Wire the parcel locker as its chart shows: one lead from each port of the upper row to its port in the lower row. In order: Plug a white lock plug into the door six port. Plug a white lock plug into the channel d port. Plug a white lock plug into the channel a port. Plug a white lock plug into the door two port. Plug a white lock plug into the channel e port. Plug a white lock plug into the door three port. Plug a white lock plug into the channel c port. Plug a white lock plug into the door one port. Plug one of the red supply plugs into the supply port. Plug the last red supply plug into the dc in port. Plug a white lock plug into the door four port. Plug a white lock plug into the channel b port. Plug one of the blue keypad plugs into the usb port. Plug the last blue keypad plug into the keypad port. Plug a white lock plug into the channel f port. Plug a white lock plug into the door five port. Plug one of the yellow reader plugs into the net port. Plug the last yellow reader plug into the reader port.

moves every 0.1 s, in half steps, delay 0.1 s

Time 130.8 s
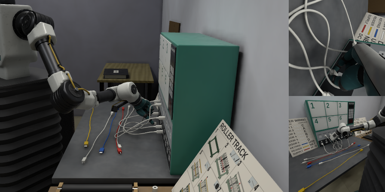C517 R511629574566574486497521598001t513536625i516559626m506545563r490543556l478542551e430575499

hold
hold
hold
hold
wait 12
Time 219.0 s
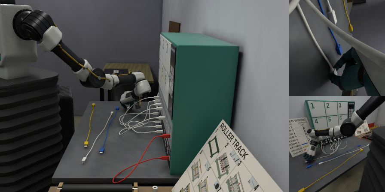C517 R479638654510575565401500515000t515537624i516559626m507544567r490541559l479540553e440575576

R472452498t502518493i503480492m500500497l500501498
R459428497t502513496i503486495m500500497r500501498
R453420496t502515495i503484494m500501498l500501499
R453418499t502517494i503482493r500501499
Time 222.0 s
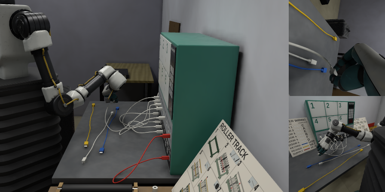C517 R457620623537572558417498556002t515536624i516559626m507545563r490543556l478542551e402597528

R439508411502532499500t502516494i503484494
R472498410496530498500t502517494i503482493
R510486420492526498500t502519493i503481492
R550472446488528496500t502516495i503483494
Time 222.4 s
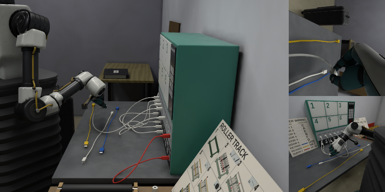C517 R448620604550572548432499573001t515536624i516559626m507545563r490543556l478542551e390591505

R578464475488534496500t502518494i503482493
R593458497489538495500t502519493i503481493
R598454505488538494500
R599454510487538495500
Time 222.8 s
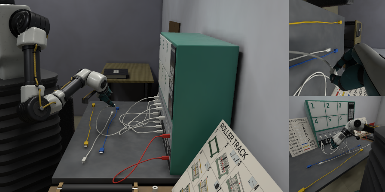C517 R465613598561574529451506587001t515537624i516559626m507545563r490543556l478542551e400591508

R599456510486538497500
R603458512486540497500
R603464512489540498500
R604476513487538499500
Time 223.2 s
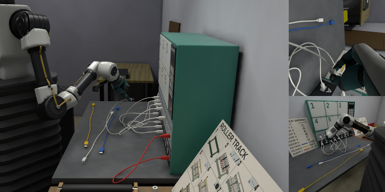C517 R487604598567574505477515596000t515537624i516559626m507545563r490543556l478542551e413594525

R601496513487534499500
R576538508492522498500
R547580501497512499500
R525602487
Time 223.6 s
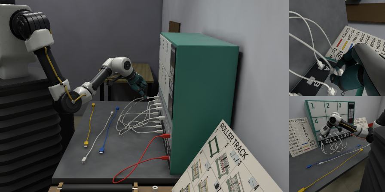C517 R505608599566574486496521598000t515537624i516559626m507545563r490543556l478542551e419593535

R519598475499500498500
R515576458i504479492
R512548450
R507524464t501516494i503482493
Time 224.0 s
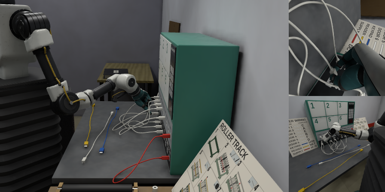C517 R510626592566573485497522598000t515537624i517559626m507545563r490543556l478542551e418592528

Rt501510497i500487496
Rt502508497i500489496
Rt502509498
hold
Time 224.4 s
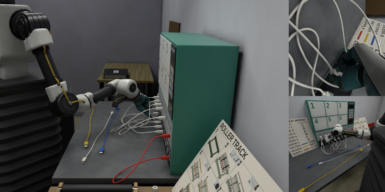C517 R510628589566573486497522598002t514536624i516558626m507545563r490543556l478542551e418592526

hold
hold
hold
R502496506t501509497i501490497
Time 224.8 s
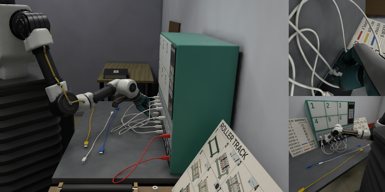C517 R510628589566573486497522598002t514535625i516558626m507545563r490543556l478542551e418592526

R505496514500502500500i501491497m500499501r500500501
R505496518500504500500t501508498l501499501
R505496518i501492498m500499502
R506496513r500499501l501499502
